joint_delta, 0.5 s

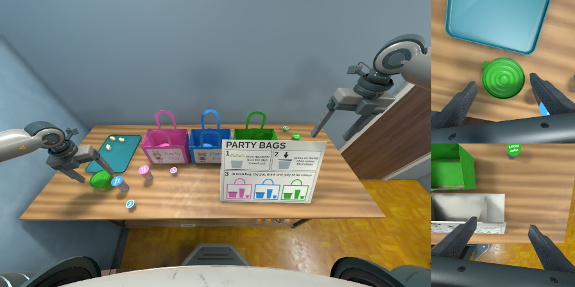R joints 105 70 -93 115 99 -98 54, 501 -417 290, 0 0 -100, -15 -99 0, 101. L joints 93 83 -111 112 -97 73 -130, 446 531 85, 0 0 -100, 35 -94 0, 104. Torso joints 780. Base. Head 0 49. Camera 132 1 662, 66 0 -75, 0 -100 0

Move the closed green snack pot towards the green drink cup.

L507488448490486455507500 B500500500
